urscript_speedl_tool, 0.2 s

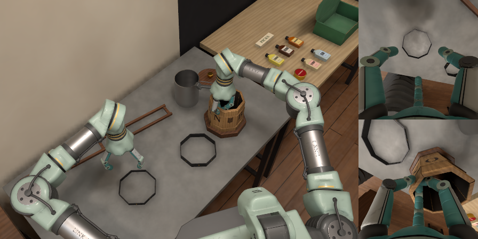R 126 989 795, -3 100 -4, 61 6 79, 4, tips 0 -15 146, 7 5 144, -4 5 145. L -212 942 553, 0 100 0, -4 0 100, 94, tips 0 55 147, 48 -27 147, -47 -27 147. Base. Camera 1131, -3 80 60, 100 3 0

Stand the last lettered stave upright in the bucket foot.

speedl(in_tool([0.000, 0.000, 0.000, 0.00, 0.00, 0.00]), a=5) # right
rq_move(255) # right
set_thumb([0.000, -0.066, 0.030]) # right
set_index([0.060, 0.040, 0.035]) # right
set_middle([-0.070, 0.050, 0.045]) # right
speedl(in_tool([-0.097, 0.072, 0.061, -0.19, -0.33, -0.88]), a=5) # left
rq_move(124) # left
set_thumb([0.000, -0.035, 0.000]) # left
set_index([-0.030, 0.020, 0.000]) # left
set_middle([0.030, 0.020, 0.000]) # left
set_base([0.000, 0.000, 0.00])
